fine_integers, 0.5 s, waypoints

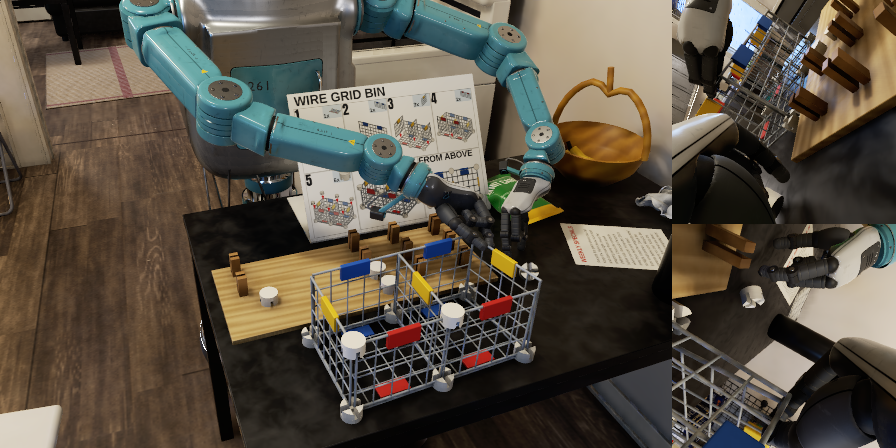R 666 199 140, 93 10 -36, -14 99 -9, 0, tips 16 42 124, 16 56 125, 7 45 62. L 568 349 28, 35 -11 -93, -49 82 -28, 32, tips 15 -14 124, 16 -79 125, 7 -43 71. Camera 1319 -299 681, -79 29 -54, 34 94 0
66603,19938,13985,-1998,19331,16,0,1553,4202,12403,1633,5565,12517,677,4479,6235,56791,34945,2818,-8016,26939,-2962,3213,1484,-1405,12413,1571,-7933,12527,668,-4303,7110

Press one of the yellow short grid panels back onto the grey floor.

66648,19898,14003,-2004,19360,9,0,1652,5626,11784,1872,4136,11961,676,4477,6219,56814,34942,5618,-8040,26928,-2950,3303,1495,-1318,12376,1542,-8069,12567,618,-4349,7358
